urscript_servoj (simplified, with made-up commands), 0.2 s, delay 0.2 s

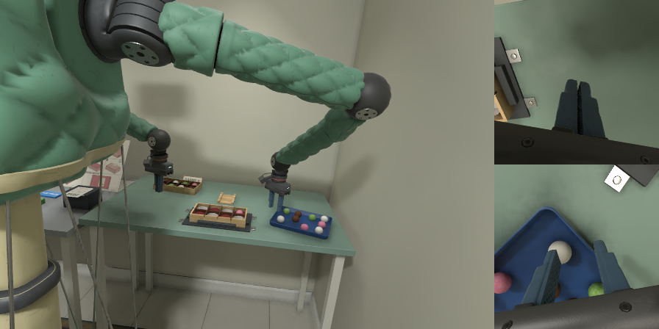R joints 64 72 -101 101 73 -57 73, 617 -542 69, -1 1 -100, 63 78 0, 39. L joints 73 22 -113 118 61 -73 88, 486 -56 123, 0 0 -100, 26 97 0, 2. Torso joints 927. Base. Camera -492 -586 541, 95 16 -26, 19 -98 9
right: servoj([1.1158, 1.2536, -1.7614, 1.7589, 1.2765, -0.9915, 1.2827])
right: rq_move(166)
left: servoj([1.2695, 0.3885, -1.9662, 2.0623, 1.0591, -1.2807, 1.5436])
left: rq_move(250)
set_torso([0.927])
set_base([0.000, 0.000, 0.0000])

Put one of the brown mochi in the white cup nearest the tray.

right: servoj([1.1066, 1.2730, -1.7417, 1.6000, 1.3853, -0.9600, 1.0736])
left: servoj([1.2701, 0.3894, -1.9660, 2.0637, 1.0591, -1.2809, 1.5438])
left: rq_move(241)
set_base([0.000, 0.000, -0.0004])
